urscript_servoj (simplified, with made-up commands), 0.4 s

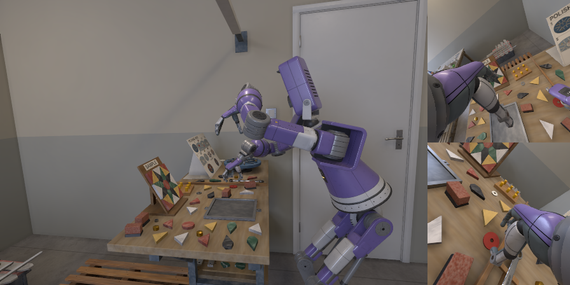R joints 56 63 -33 129 45 -75 43, 469 -235 36, -1 0 -100, 99 13 -1, 38, tips 16 11 115, 15 83 115, 6 44 74, -10 40 66. L joints 133 4 -62 92 66 -115 77, 479 -79 343, 0 0 -100, -100 0 0, 96, tips 15 12 123, 21 -106 124, 4 -106 125, -13 -107 122. Torso joints 394. Base. Camera 482 1190 480, 6 -99 -15, -100 -5 -5
right: servoj([0.9859, 1.0998, -0.5768, 2.2439, 0.7785, -1.3127, 0.7538])
right: rq_move(155)
right: set_thumb([0.016, 0.011, 0.115])
right: set_index([0.015, 0.083, 0.115])
right: set_middle([0.006, 0.044, 0.074])
right: set_ring([-0.010, 0.040, 0.066])
left: servoj([2.3276, 0.0721, -1.0804, 1.6099, 1.1513, -2.0083, 1.3436])
left: rq_move(0)
left: set_thumb([0.015, 0.012, 0.123])
left: set_index([0.021, -0.106, 0.124])
left: set_middle([0.004, -0.106, 0.125])
left: set_ring([-0.013, -0.107, 0.122])
set_torso([0.394])
set_base([0.000, 0.000, 0.0000])

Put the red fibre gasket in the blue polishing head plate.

right: servoj([0.9267, 1.0979, -0.5908, 2.2241, 0.7207, -1.2463, 0.7605])
right: rq_move(156)
right: set_index([0.015, 0.084, 0.115])
right: set_middle([0.006, 0.044, 0.075])
right: set_ring([-0.009, 0.040, 0.066])
set_base([0.000, 0.000, 0.0001])
